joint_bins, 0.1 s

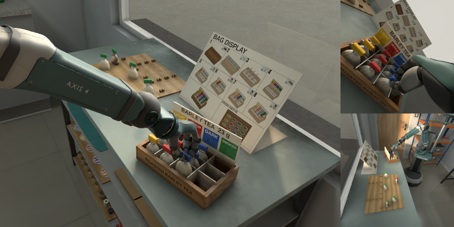R joints 59 11 118 8 -14, 342 -452 114, -6 -18 -98, 68 -73 9, 8, tips 15 36 124, 21 58 125, 4 60 125. Torso joints 473. Base. Camera -221 -357 642, 82 -7 -57, -5 -100 5

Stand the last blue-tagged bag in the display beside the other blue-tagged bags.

128 130 129 125 128 0 128 128 128 128 128 128 128 128 128 128 128 128 128
